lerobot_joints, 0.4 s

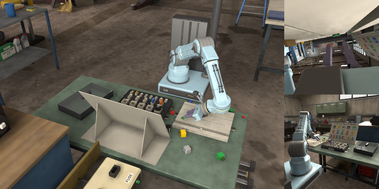R joints -36 52 3 82 -77 108 -68, 536 209 50, 0 -82 -57, 100 0 -1, 26. Torso joints 488. Base. Camera 1688 454 941, -76 -34 -56, -41 91 -1
{"j1.pos": -36.1, "j2.pos": 51.8, "j3.pos": 2.6, "j4.pos": 82.4, "j5.pos": -76.7, "j6.pos": 108.2, "j7.pos": -68.4, "grip.pos": 36, "t1.pos": 488.2, "forward.pos": 0.0, "left.pos": 0.0, "turn_left.pos": 0.0}

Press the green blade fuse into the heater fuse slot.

{"j1.pos": -34.9, "j2.pos": 52.5, "j3.pos": 3.0, "j4.pos": 83.8, "j5.pos": -76.6, "j6.pos": 105.2, "j7.pos": -66.2, "grip.pos": 37, "t1.pos": 488.2, "forward.pos": 0.0, "left.pos": 0.3, "turn_left.pos": 0.0}
